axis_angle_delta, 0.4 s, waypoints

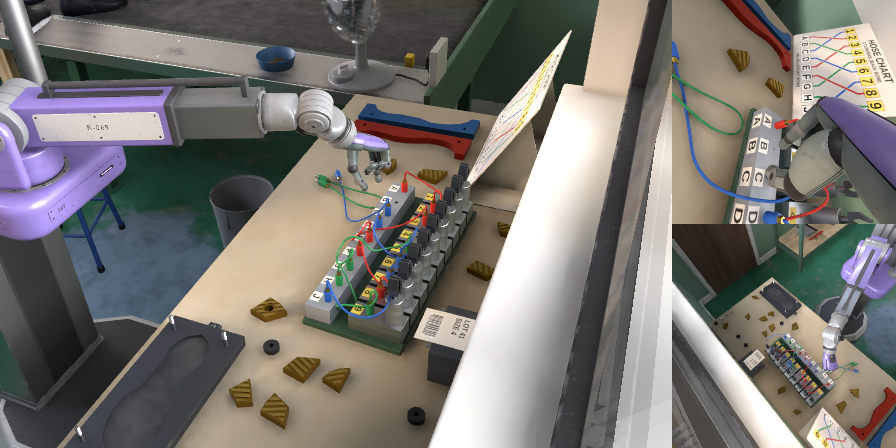R 723 281 111, 24 -11 -96, 41 91 0, 9, tips 15 27 122, 15 67 123, 6 36 87, -8 31 78, -18 32 70. Base. Camera 1186 -884 962, -34 72 -61, 92 40 -4

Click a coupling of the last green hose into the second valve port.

position: -5.2 3.3 -1.3; rotation: 0.40 0.92 0.02 26.8; gripper: 0.9; thumb: 0.0 0.0 0.0; index: 0.0 0.0 0.0; middle: 0.0 0.0 0.0; ring: 0.0 0.0 0.0; little: 0.0 0.0 0.1
base: 0.0 0.0 0.0
